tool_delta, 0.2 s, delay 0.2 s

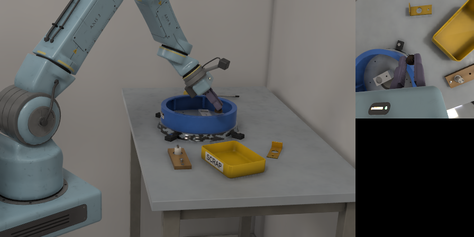R 128 494 1569, 65 76 -11, -16 -1 -99, 17. Camera 609, 1 32 95, 100 -3 0

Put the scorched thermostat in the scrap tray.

R524596528500500500496
